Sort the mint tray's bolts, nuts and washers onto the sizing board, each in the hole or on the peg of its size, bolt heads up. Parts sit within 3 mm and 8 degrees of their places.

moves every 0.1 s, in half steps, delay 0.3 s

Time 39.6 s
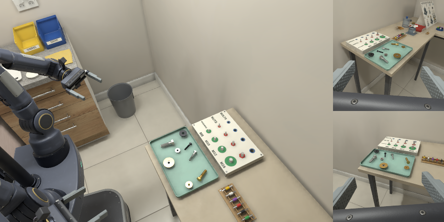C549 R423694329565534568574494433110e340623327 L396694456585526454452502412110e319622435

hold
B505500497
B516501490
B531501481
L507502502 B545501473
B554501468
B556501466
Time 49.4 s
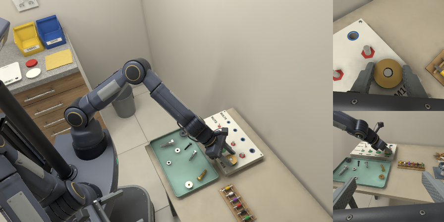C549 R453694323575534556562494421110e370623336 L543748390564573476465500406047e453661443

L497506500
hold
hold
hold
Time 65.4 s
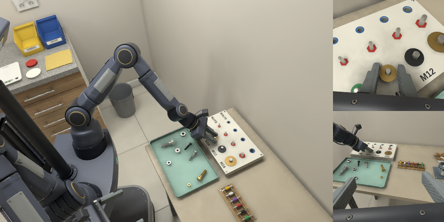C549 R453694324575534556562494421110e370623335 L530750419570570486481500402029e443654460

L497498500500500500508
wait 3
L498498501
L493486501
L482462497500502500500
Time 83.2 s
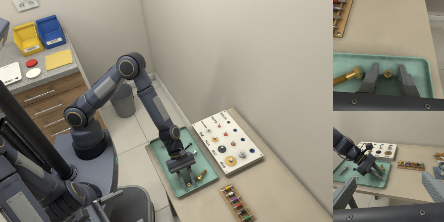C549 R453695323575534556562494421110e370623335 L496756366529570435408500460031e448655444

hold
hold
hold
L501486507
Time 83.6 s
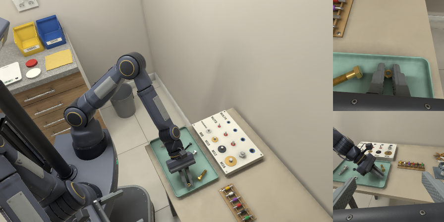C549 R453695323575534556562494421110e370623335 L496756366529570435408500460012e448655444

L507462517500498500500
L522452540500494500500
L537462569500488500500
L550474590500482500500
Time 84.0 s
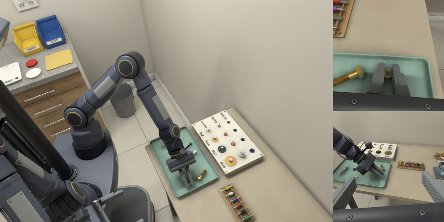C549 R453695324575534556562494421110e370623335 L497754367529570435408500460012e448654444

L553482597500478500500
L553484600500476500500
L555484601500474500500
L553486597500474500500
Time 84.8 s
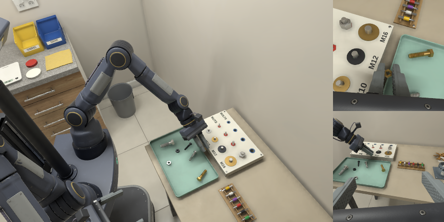C549 R453694324575534556562494421110e370623335 L518744404546570445424500435012e439645449

L552490595500480500500
L546498585500484500500e517520504
L534510563500488500500e521524506
L522512540e515520508
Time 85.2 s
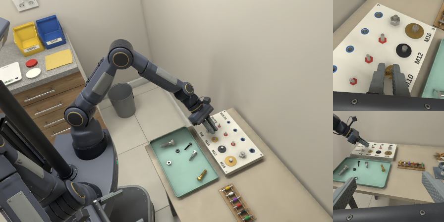C549 R453694324575534556562494421110e370623335 L528741423555570454436500424012e439646452

Le508510506
L500500503
hold
hold
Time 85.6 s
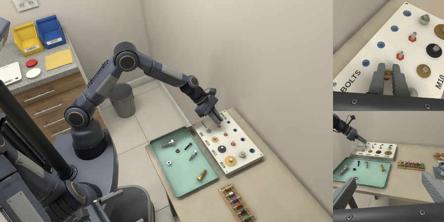C549 R453695324575534556562494421110e370623335 L537743438558570459443500418012e443651453

hold
hold
L499498498
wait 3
L497500500
L499502498
L499506498
L500508500
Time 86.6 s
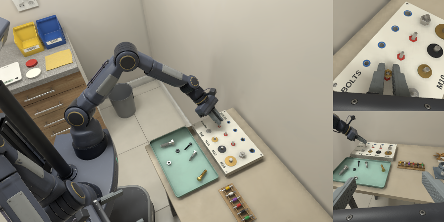C549 R453694324575534556562494421110e370623335 L537743437558570459443500418012e443651454

L498510501
L497510500
L497510500
L497510500
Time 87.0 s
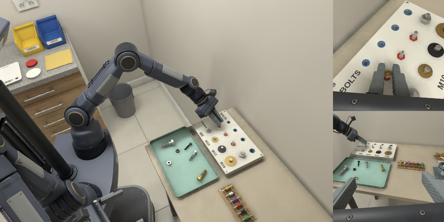C549 R453694324575534556562494421110e370623335 L537744437558570459443500418012e444652454

L497510500
L499508498
L497508500
L497510500
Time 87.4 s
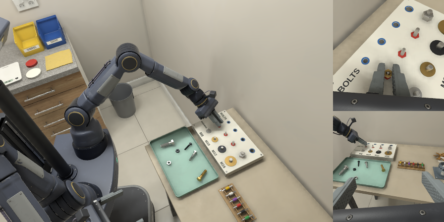C549 R453694324575534556562494421110e370623335 L537747437558570459443500418012e445653455

L497508500
hold
L497500500
hold
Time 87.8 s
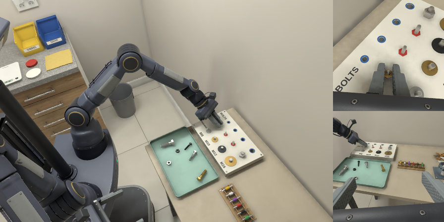C549 R453694324575534556562494421110e370623335 L537749437558570459443500418012e446655455

hold
hold
L499498498500500500519
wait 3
L498498501
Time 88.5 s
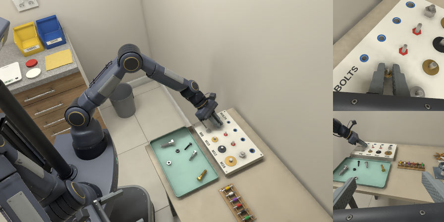C549 R453694324575534556562494421110e370623335 L537750437558570459443500418012e446655456

hold
L499496498
L498476486
L496456469
L496456432500498500500
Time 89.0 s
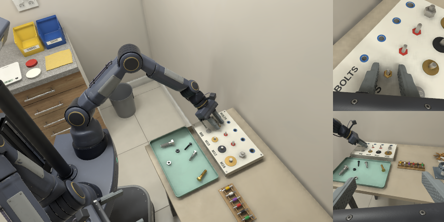C549 R453694324575534556562494421110e370623335 L537750437558570459443500418031e446655456

L495468398500496500500
L491482380501496502500
L485492377501496502500
L474496376
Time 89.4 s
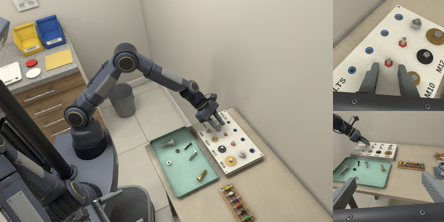C549 R453694324575534556562494421110e370623335 L537743426559570459443500418031e443650450

L458498383501496502500
L432498402501494502500
L408500423
L398502457501496502500e485492577
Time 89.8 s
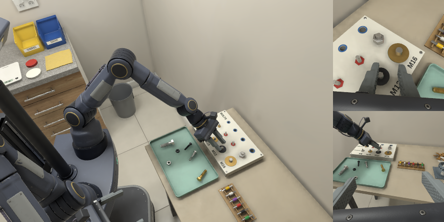C549 R453695323575534556562494421110e370623335 L532741400559571462445500416031e442646437

L400500487e485498580
L395500502498498501500e480496574
L384502514498496501500e473492566
L379510526501496502500
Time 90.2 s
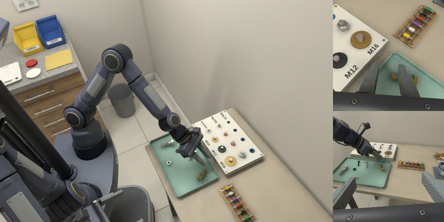C549 R453695323575534556562494421110e370623335 L513741386560572465449500414031e438643441

L382522532
L403532529501498502500
L433534521
L460528512
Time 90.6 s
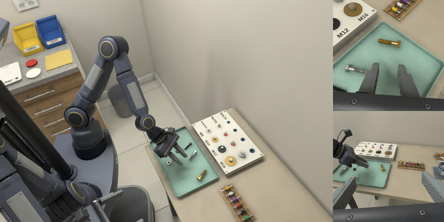C549 R453694323575534556562494422110e370623335 L489743390560573467451501413031e433642456

L484512506498500501500
hold
L498500501
hold
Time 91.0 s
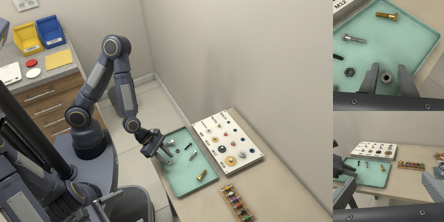C549 R453694324575534556562494421110e370623335 L476749393560573467451500413031e434645462

L497502500500506500500
L497508500500516500500
L498516501500520500500
L500522503500518500500
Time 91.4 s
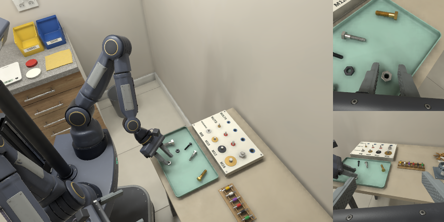C549 R453694324575534556562494421110e370623335 L476749394560573466451500413031e434646462

L498524501500512500500
L497526500500506500500
L499518498
L500508500
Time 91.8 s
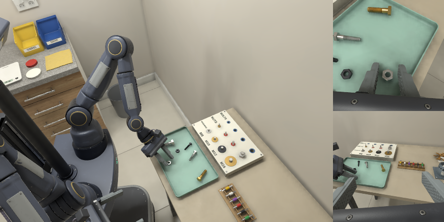C549 R453694324575534556562494421110e370623335 L476752394555573460441500419031e435649467

hold
L497498500
hold
L497498500500500500469
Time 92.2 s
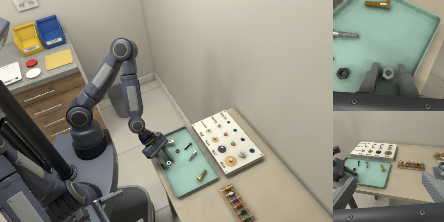C549 R453694324575534556562494421110e370623335 L476756394554573458439500421031e439654468

hold
hold
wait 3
L506486498
L519464494
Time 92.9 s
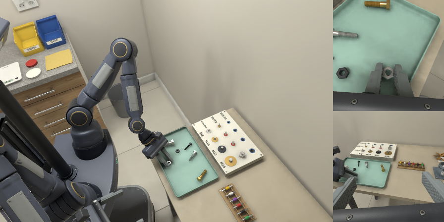C549 R453694324575534556562494421110e370623335 L476756394554573458439500421018e439654468

L545452487
L575460476
L598472472500498500500
L606480476
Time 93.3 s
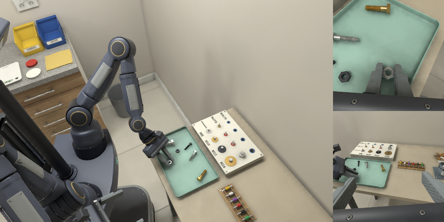C549 R453694324575534556562494421110e370623335 L478753393554573458439500421018e436650467

L607484485
L609486497502498499500
L607484512500496497500
L603482526
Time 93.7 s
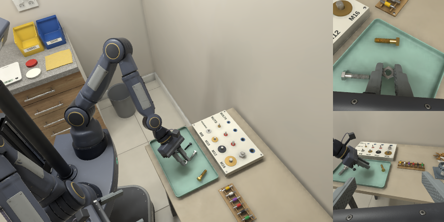C549 R453695324575534556562494421110e370623335 L494747388554573459440499420018e437645455

L601484545500496500500
L596484557e524524473
L589486568e530532498
L582490575
